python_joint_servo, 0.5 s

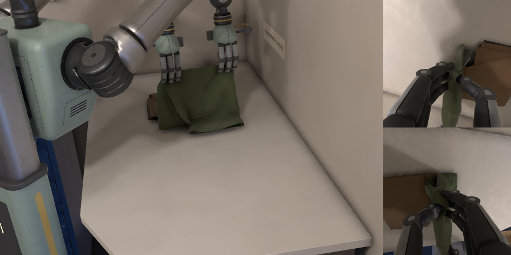R joints 123 15 -138 72 -76 43 -96, 613 -240 197, -12 -11 -99, -62 -76 16, 3, tips 0 -15 143, 23 -4 143, 0 6 147, -23 -3 145. L joints 121 -4 -110 87 -61 39 56, 463 -117 195, -12 -11 -99, 64 75 -16, 6, tips 0 23 143, 23 5 144, 0 -1 147, -23 4 144. Torso joints 657. Base. Camera -703 -1069 815, 70 53 -47, 57 -82 -8
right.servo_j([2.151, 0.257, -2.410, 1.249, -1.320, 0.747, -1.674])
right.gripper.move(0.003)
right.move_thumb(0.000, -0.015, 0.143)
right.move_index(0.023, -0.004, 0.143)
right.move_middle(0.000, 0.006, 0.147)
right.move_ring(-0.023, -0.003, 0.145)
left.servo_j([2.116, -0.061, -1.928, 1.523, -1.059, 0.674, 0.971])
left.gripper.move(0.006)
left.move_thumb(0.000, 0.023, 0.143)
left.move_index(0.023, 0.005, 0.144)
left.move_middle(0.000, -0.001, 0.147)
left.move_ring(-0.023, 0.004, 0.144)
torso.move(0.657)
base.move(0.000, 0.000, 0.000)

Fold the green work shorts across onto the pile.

right.servo_j([2.073, 0.167, -2.406, 1.106, -1.286, 0.772, -1.662])
right.gripper.move(0.000)
right.move_thumb(0.000, 0.004, 0.134)
right.move_index(0.023, -0.008, 0.141)
right.move_middle(0.000, -0.007, 0.141)
right.move_ring(-0.023, -0.012, 0.140)
left.servo_j([2.096, -0.016, -1.992, 1.524, -1.055, 0.641, 0.904])
left.gripper.move(0.000)
left.move_thumb(0.000, 0.005, 0.136)
left.move_index(0.023, 0.011, 0.140)
left.move_middle(0.000, 0.012, 0.140)
left.move_ring(-0.023, 0.011, 0.140)
